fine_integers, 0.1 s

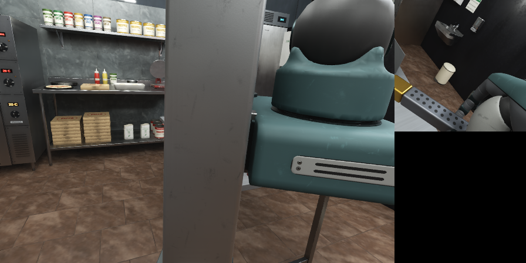R 325 637 1113, -2 22 -98, 53 83 17, 9, tips 15 30 123, 15 63 125, 7 45 63. Base. Camera -68 -334 1205, -15 95 -29, 98 17 6
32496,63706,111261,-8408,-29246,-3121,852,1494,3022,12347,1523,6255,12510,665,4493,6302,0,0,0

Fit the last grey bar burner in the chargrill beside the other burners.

32397,63737,111353,-8422,-29251,-3133,0,1729,5695,11262,2033,3669,11395,661,4502,6304,5914,359,1329
